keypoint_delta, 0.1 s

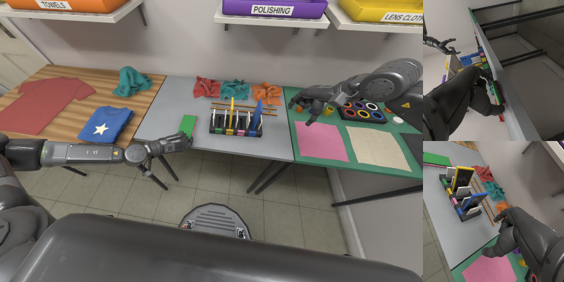R 315 384 354, 0 100 0, -43 0 90, 50, tips 15 2 125, 15 91 126, 7 44 74, -10 41 66, -21 39 60. L -134 537 357, 14 49 86, -99 0 16, 43, tips 15 -6 125, 15 -85 125, 6 -44 65, -10 -41 58, -22 -41 53. Base. Head 8 54. Camera 555, -1 85 53, 100 1 0

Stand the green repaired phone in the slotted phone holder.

R500500500502500496498500504t500500500i500500500m500500500r500500500l500500500 L500500500514500498486501502t502471497i502528496m500499498r500499498l500499498 B500500500 E500500
